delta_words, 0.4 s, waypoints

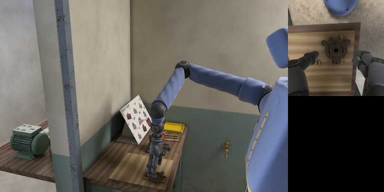R 79 800 1139, 0 100 -1, -38 -1 -92, 104, tips 0 -64 177, 15 63 178, -15 62 178. Base. Camera 882, 0 30 95, 100 -1 0

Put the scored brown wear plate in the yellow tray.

R down 51 away 2 tipaway 0 open 1t500500500i500500500m500500500 B500500500
